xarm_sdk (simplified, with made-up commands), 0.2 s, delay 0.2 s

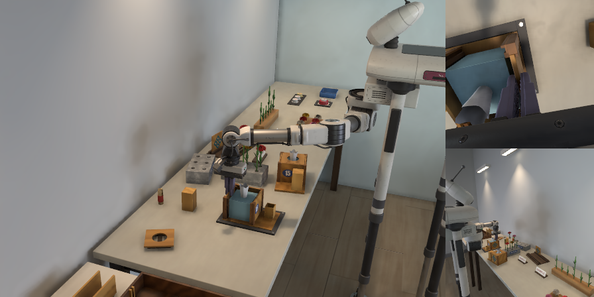R 646 501 901, 0 1 -100, 100 0 0, 5. Base. Camera 135 1923 1742, 33 -86 -40, -93 -36 2
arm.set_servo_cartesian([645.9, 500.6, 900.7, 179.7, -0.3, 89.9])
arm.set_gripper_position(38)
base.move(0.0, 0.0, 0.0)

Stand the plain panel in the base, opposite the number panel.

arm.set_servo_cartesian([646.0, 500.5, 900.5, 179.7, -0.3, 89.9])
arm.set_gripper_position(146)
base.move(0.2, 0.0, 0.0)
